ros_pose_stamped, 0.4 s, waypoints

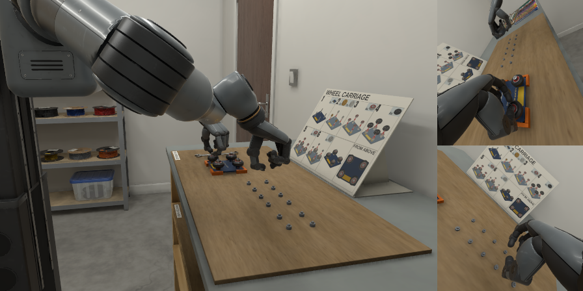R 510 -110 998, 0 0 -100, 98 19 0, 8, tips 17 29 108, 25 64 109, 6 43 75, -13 40 66. L 437 239 949, 0 1 -100, -55 83 1, 6, tips 17 -31 107, 25 -62 109, 6 -44 73, -13 -40 65. Base. Camera 243 -835 1243, 19 95 -23, 98 -19 0
right_pose: {position: {x: 0.5102, y: -0.1098, z: 0.9980}, orientation: {x: -0.635, y: -0.772, z: 0.002, w: 0.001}}
right_gripper: {position: 0.0083}
right_thumb: {thumb_x: 0.0173, thumb_y: 0.0288, thumb_z: 0.1079}
right_index: {index_x: 0.0255, index_y: 0.0637, index_z: 0.1092}
right_middle: {middle_x: 0.0056, middle_y: 0.0435, middle_z: 0.0746}
right_ring: {ring_x: -0.0131, ring_y: 0.0403, ring_z: 0.0664}
left_pose: {position: {x: 0.4370, y: 0.2394, z: 0.9492}, orientation: {x: -0.287, y: 0.958, z: 0.007, w: 0.001}}
left_gripper: {position: 0.0056}
left_thumb: {thumb_x: 0.0170, thumb_y: -0.0307, thumb_z: 0.1071}
left_index: {index_x: 0.0253, index_y: -0.0620, index_z: 0.1089}
left_middle: {middle_x: 0.0056, middle_y: -0.0436, middle_z: 0.0734}
left_ring: {ring_x: -0.0131, ring_y: -0.0404, ring_z: 0.0655}
base: {forward: 0.0000, left: 0.0000, turn_left: 0.000}

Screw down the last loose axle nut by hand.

right_pose: {position: {x: 0.5102, y: -0.1093, z: 0.9982}, orientation: {x: -0.635, y: -0.772, z: 0.002, w: 0.001}}
right_gripper: {position: 0.0086}
right_thumb: {thumb_x: 0.0166, thumb_y: 0.0281, thumb_z: 0.1080}
right_index: {index_x: 0.0249, index_y: 0.0638, index_z: 0.1091}
right_middle: {middle_x: 0.0056, middle_y: 0.0435, middle_z: 0.0747}
right_ring: {ring_x: -0.0132, ring_y: 0.0403, ring_z: 0.0665}
left_pose: {position: {x: 0.4366, y: 0.2399, z: 0.9504}, orientation: {x: -0.618, y: 0.787, z: 0.003, w: 0.002}}
left_gripper: {position: 0.0059}
left_thumb: {thumb_x: 0.0170, thumb_y: -0.0314, thumb_z: 0.1071}
left_index: {index_x: 0.0251, index_y: -0.0623, index_z: 0.1089}
left_middle: {middle_x: 0.0056, middle_y: -0.0436, middle_z: 0.0746}
left_ring: {ring_x: -0.0133, ring_y: -0.0404, ring_z: 0.0655}
base: {forward: 0.0000, left: 0.0000, turn_left: -0.001}
